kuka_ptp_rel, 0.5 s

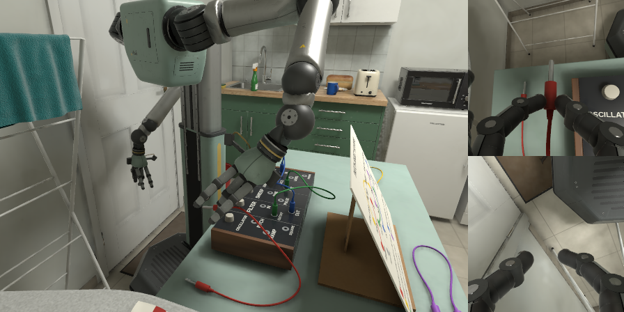R joints -57 1 6 106 -5 -42 -88, 88 -277 626, 13 -5 -99, 1 100 -5, 25, tips 0 -22 145, 23 102 129, 0 20 147, -23 102 129. L joints 62 120 -101 104 -29 34 97, 280 591 953, 45 -39 -80, -88 -33 -33, 7, tips 0 18 145, 23 -79 144, 0 -7 146, -23 -84 142. Torso joints 808. Base. Camera 648 996 1281, -65 -67 -36, -72 69 1

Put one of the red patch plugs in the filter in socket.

R: PTP_REL {A1 0.00, A2 0.01, A3 0.04, A4 -0.07, A5 -0.08, A6 0.09, A7 0.04}
R: GRIP(25.2)
L: PTP_REL {A1 0.23, A2 1.53, A3 -0.11, A4 1.77, A5 0.83, A6 -1.36, A7 0.04}
L: GRIP(0.6)
L: SET_thumb({thumb_x 0.0, thumb_y 3.6, thumb_z 1.2})
L: SET_index({index_x 0.0, index_y -1.6, index_z -0.1})
L: SET_middle({middle_x 0.0, middle_y -4.4, middle_z 2.3})
L: SET_ring({ring_x 0.0, ring_y 0.9, ring_z 0.7})
